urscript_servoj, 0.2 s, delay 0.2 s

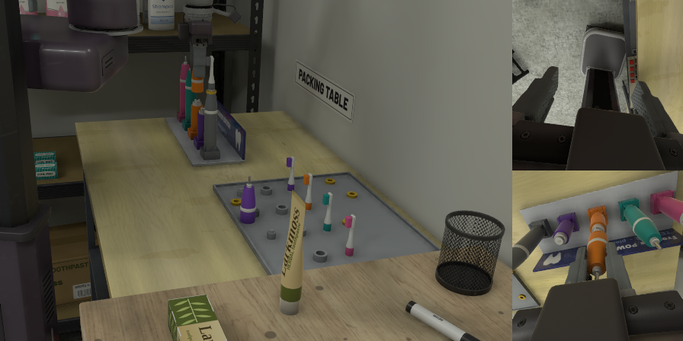R joints 19 24 38 92 0 26 -128, 412 -309 182, 0 0 -100, 95 32 0, 22. L joints -17 7 9 127 0 37 17, 335 104 326, 0 0 -100, 0 -100 0, 94. Torso joints 873. Base. Camera -1050 -503 549, 92 3 -39, 5 -100 5
servoj([0.3290, 0.4170, 0.6715, 1.6011, -0.0044, 0.4534, -2.2256]) # right
rq_move(194) # right
servoj([-0.3013, 0.1222, 0.1619, 2.2189, -0.0013, 0.6389, 0.3024]) # left
rq_move(0) # left
set_torso([0.873])
set_base([0.000, 0.000, 0.0000])

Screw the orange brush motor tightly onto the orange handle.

servoj([0.3284, 0.4468, 0.6830, 1.5848, 0.0088, 0.4235, -2.2681]) # right
rq_move(255) # right
servoj([-0.3011, 0.1226, 0.1619, 2.2185, -0.0002, 0.6393, 0.3013]) # left
set_base([0.000, 0.000, 0.0004])
